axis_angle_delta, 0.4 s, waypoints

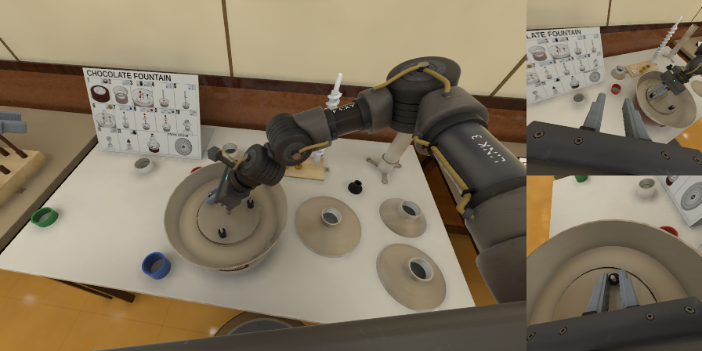R 466 99 136, 17 65 -74, 97 -25 0, 16. L 490 409 389, 54 -61 -57, -75 -66 0, 28. Base. Camera 125 -7 642, 62 -6 -78, -9 -100 0

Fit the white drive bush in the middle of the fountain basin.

right position: 0.0 0.0 0.0; rotation: -0.03 0.16 -0.99 0.9; gripper: 3.1
left position: 0.1 0.0 0.0
base: 0.0 0.0 0.0
